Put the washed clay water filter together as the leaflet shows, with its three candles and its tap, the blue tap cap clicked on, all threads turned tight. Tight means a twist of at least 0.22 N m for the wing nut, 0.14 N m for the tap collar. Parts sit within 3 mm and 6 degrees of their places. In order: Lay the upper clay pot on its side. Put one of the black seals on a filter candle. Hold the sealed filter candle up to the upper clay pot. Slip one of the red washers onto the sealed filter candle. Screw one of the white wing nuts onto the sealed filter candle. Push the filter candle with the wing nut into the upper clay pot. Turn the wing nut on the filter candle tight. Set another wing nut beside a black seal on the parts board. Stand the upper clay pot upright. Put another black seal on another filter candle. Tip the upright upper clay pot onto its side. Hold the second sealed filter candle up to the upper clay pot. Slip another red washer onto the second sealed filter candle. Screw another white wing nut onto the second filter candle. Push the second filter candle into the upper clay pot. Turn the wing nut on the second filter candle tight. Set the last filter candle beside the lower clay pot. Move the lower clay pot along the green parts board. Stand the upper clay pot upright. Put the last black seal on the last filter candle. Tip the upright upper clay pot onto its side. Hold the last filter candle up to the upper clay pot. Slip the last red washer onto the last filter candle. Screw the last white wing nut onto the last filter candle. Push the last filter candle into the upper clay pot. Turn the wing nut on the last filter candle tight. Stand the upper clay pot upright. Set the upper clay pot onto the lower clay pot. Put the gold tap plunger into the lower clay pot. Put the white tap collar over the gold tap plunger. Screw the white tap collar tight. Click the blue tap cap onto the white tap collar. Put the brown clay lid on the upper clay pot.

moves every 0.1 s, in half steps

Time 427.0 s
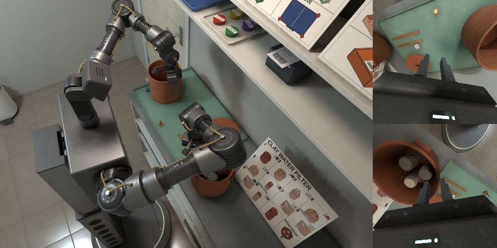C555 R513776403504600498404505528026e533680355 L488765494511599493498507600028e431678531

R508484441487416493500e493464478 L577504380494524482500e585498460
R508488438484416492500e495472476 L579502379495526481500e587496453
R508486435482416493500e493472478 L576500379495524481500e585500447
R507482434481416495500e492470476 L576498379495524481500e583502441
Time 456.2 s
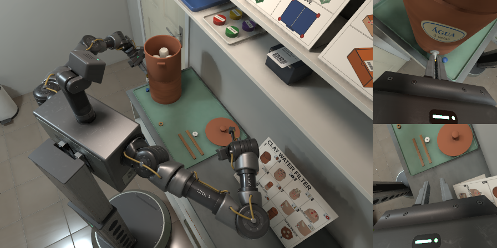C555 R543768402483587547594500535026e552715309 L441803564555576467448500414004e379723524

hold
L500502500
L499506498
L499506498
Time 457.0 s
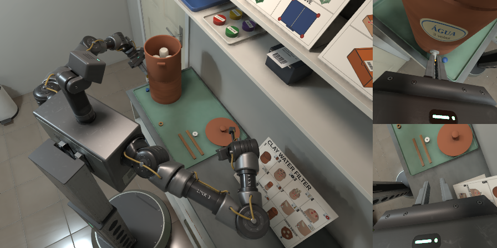C555 R543768402483587547594500535026e552715309 L441804564555577467448500414004e379724524

L498510501
L499514498
L500512500
L500510500
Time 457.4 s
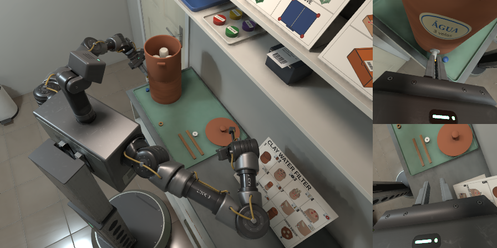C555 R543768402483587547594500535026e552715309 L441806564555577467448500414004e380726523

L500512500
L500512500
L500512500
L500512500
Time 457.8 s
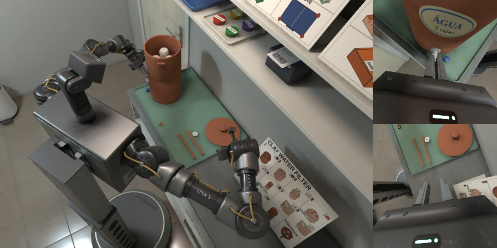C555 R543768402483587547594500535026e552715309 L441809564555577467448500414004e381728523

L500512500
hold
hold
hold
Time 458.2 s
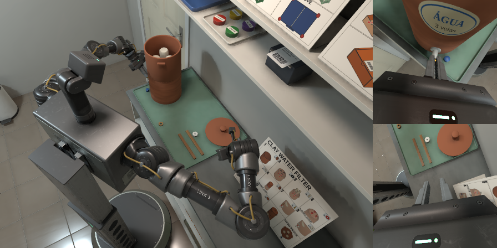C555 R543768402483587547594500535026e552715309 L441810564555576467448500414004e382730522

hold
L501500502
hold
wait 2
L500500500
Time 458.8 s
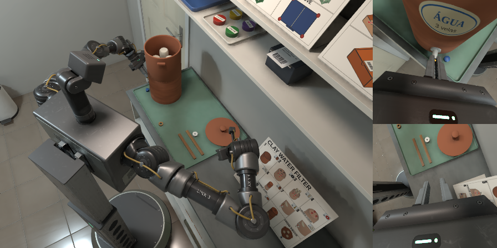C555 R543768402483587547594500535026e552715309 L441810564555577467448500414004e382730522

hold
hold
hold
L500500500500500500514
hold
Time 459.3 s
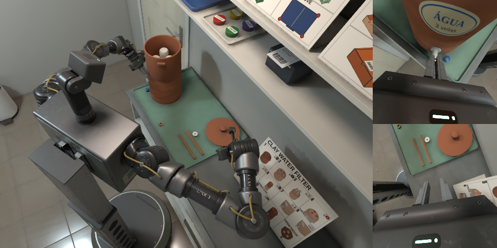C555 R543768402483587547594500535026e552715309 L441810564555577467448500414007e382729522

hold
hold
L497496502
L482478509
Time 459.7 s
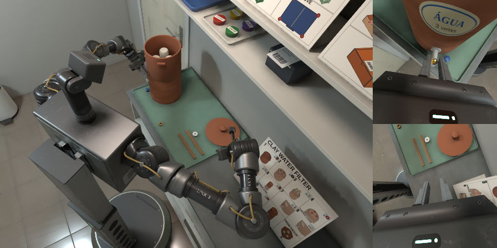C555 R543768402483587547594500535026e552715309 L441809564555577467448500414018e382729522

L462458516
L441444512
L424442500
L411448483
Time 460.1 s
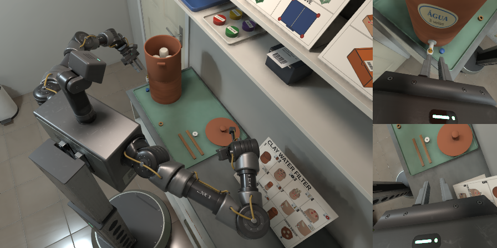C555 R543768402483587547594500535026e552715309 L428799566555577467449501414018e370719525

L406456469
L398456462
L398454462
L416460469e411468483
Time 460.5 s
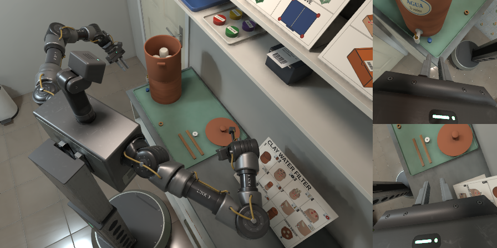C555 R543768402483587547594500535026e552715309 L409790558555577468449501414018e346706524

L439470479
L467484490
hold
hold
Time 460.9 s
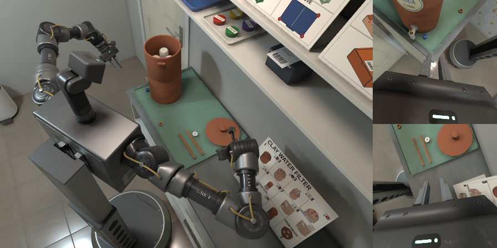C555 R543768402483587547594500535026e552715309 L403787556555576467448500414018e338704522

hold
hold
B500500494
B500500479
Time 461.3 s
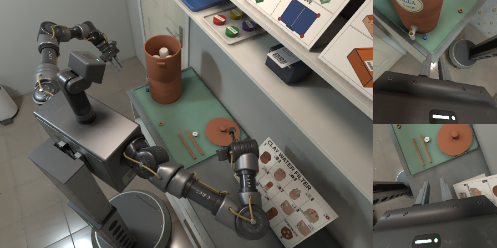C555 R543768400483587547594500534026e551715308 L405787556555576466447500415018e339704523

L503500500 B500500461
R504502495 B500500450
L508498497 B500500451
L503498498 B500500465
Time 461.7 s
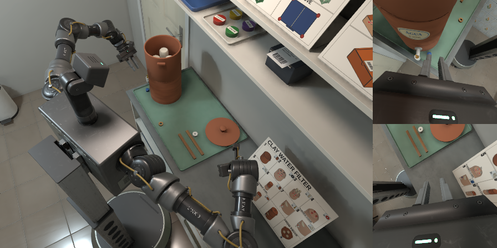C555 R545768381490587549598500521026e541715290 L430787555549577459436500423018e358704530

R497498502 L496500501 B500500484
L489502506
hold
hold
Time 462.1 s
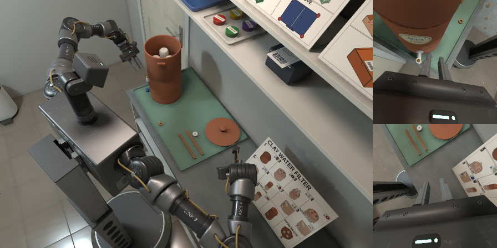C555 R544768380491587549598500519026e538715286 L431787555549576458435500424018e362704532

L503498498
R503502498
hold
hold
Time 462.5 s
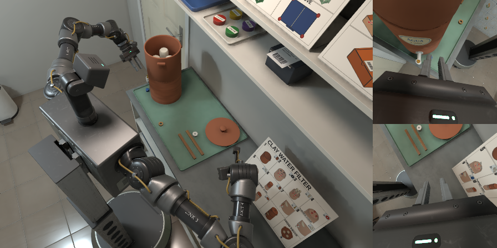C555 R545768379490587549598500519026e538715286 L431787554549577458435500424018e362704532

hold
L494476489501494502521
L490446475502488503500e440478491
L485412458502480506500
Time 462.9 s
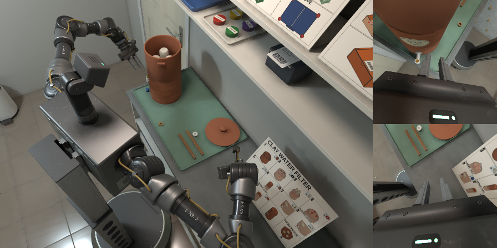C555 R545768380490587549598500519026e538715287 L430780552550578462440500420028e356701531

L480396447501476512500
L484390439499474516500
L489392433497474520500
L501400426495474524500
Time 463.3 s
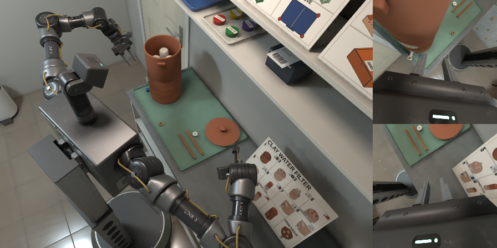C555 R544768380491587549598500519026e538715286 L427759539548583471456494411039e341693526

L512406417495474526500
L528420405494474528500
L542440400494474525500e545442496
L558464395493476520500e563448500
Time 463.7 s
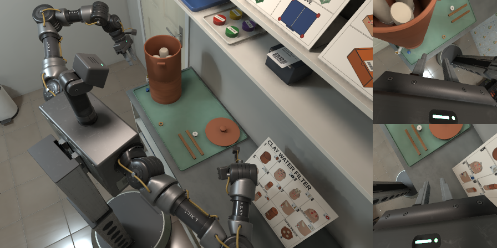C555 R545768380491587549598500519026e538715287 L434744521538589476475485404039e344683524

L568486395495478516500e576460504
L576510399496482511500e589474507
L581528405498484507500e595484508
L583544411500486500500e600498509
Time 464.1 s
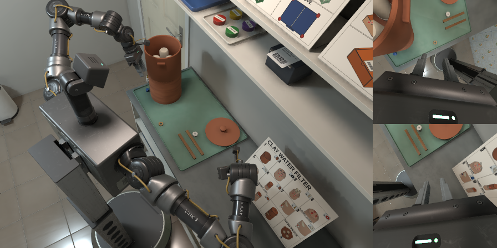C555 R545768380491587549598500519026e538715287 L449747501534592479489482402039e361676525

L581556415502486496500e606510507
L582566419502488493500e609520504
L581574425503490490500e613530499
L580580433503492488500e612540495
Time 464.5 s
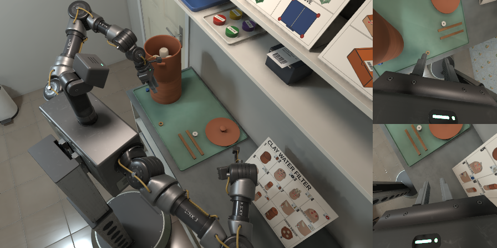C555 R545768380491587549598500519026e538715287 L466760486539591484496485401039e384679526

L578586437505492486500e614554491
L575592440506492485500
L573594444508492484500
L572598450508492481500
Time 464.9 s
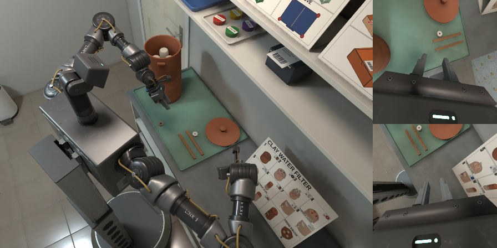C555 R545768380491587549598500519026e538715287 L481778474549587491500489401039e406692523

L570602454510492480500
L567604459510494480500e578606470
L566606462511494481500e569610465
L565606470511492481500e554614461
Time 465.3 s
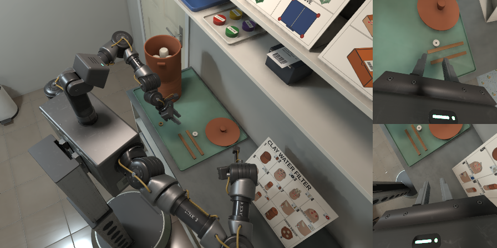C555 R545768380491587549598500519026e538715287 L495799466559580499504496400039e423712517

L564604478511492484500e542610460
L551578491509496488500
L534552499
L521528504
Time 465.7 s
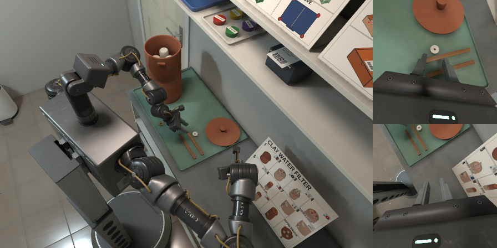C555 R545768380490587549598500519026e538715287 L505813464564576504506500400039e429728511

L512520503
hold
hold
L501500502
hold
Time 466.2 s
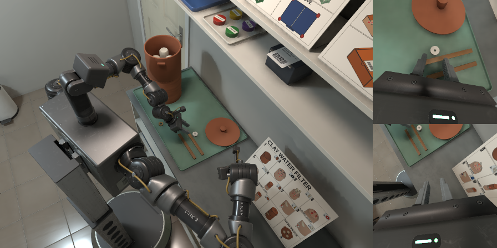C555 R545768380490587549598500519026e538715287 L506814464564576504506500400039e429731510

hold
hold
L518522501
L537542502
L542550503
